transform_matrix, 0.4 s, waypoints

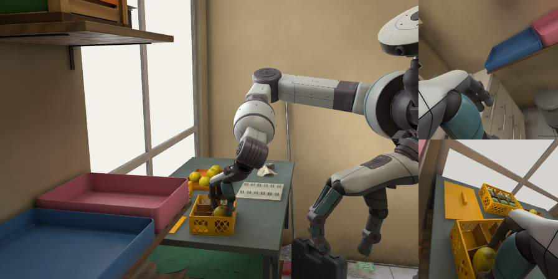R 689 -171 78, 2 -3 -100, 58 -82 4, 29, tips 22 24 153, 22 91 155, 9 56 79. L 536 489 273, 21 3 -98, -97 -13 -21, 59, tips 21 -18 154, 34 -97 155, 9 -98 155. Base. Camera 788 1089 574, -5 -98 -19, -100 5 -2
right matrix: 0.817 0.577 0.018 0.689 0.577 -0.816 -0.032 -0.171 -0.004 0.037 -0.999 0.078; gripper: 0.029; thumb: 0.022 0.024 0.153; index: 0.022 0.091 0.155; middle: 0.009 0.056 0.079
left matrix: 0.133 -0.970 0.205 0.536 -0.991 -0.129 0.033 0.489 -0.006 -0.208 -0.978 0.273; gripper: 0.059; thumb: 0.021 -0.018 0.154; index: 0.034 -0.097 0.155; middle: 0.009 -0.098 0.155
base: 0.000 0.000 0.000

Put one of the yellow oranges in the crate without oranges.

right matrix: 0.823 0.567 0.019 0.689 0.567 -0.823 -0.035 -0.171 -0.005 0.040 -0.999 0.078; gripper: 0.031; thumb: 0.022 0.023 0.153; index: 0.022 0.092 0.155
left matrix: 0.133 -0.970 0.206 0.536 -0.991 -0.129 0.033 0.489 -0.006 -0.208 -0.978 0.273; gripper: 0.061; index: 0.034 -0.098 0.155
base: 0.000 0.000 0.001
